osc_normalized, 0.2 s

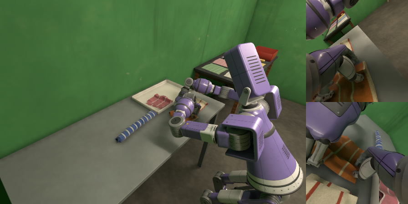R 574 -161 855, 0 0 -100, -1 100 0, 17, tips 16 36 121, 20 68 124, 4 68 124, -13 69 122. L 445 -169 857, 0 0 -100, 0 100 0, 46, tips 15 -15 125, 21 -76 125, 4 -76 125, -13 -76 122. Base. Camera 4 902 1702, 52 -65 -56, -76 -65 5

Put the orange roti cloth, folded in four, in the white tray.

[0.000, 0.000, 0.000, 0.000, 0.000, 0.000, 0.61, 0.000, -0.011, 0.009, 0.000, 0.000, 0.000, 0.000, 0.000, 0.000, 0.000, -0.013, 0.000, -0.001, -0.003, 0.008, 0.000, 0.000, 0.000, 0.07, 0.001, -0.010, 0.002, 0.000, 0.000, 0.000, 0.000, 0.000, 0.000, 0.000, 0.000, 0.000, 0.000, 0.000, 0.000]
